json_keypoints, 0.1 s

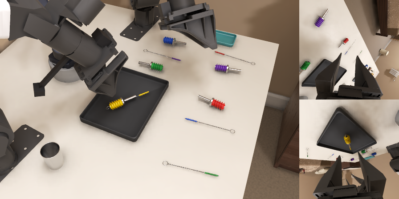R 179 -64 86, 32 51 -80, -85 53 -1, 50. L 344 118 146, 48 -32 -82, 57 -59 56, 42. Camera 509 -430 580, -34 57 -75, 86 50 -1
{"right": {"points": [140.2, -125.3, 182.2, 208.8, -82.8, 86.9, 149.5, -46.1, 86.1]}, "left": {"points": [286.9, 156.0, 244.6, 362.0, 99.6, 163.7, 326.3, 136.6, 128.7]}}

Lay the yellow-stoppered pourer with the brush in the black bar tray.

{"right": {"points": [133.1, -137.4, 202.6, 201.5, -95.0, 107.0, 142.4, -58.3, 106.3]}, "left": {"points": [286.9, 156.1, 244.5, 361.9, 99.6, 163.6, 326.3, 136.6, 128.5]}}
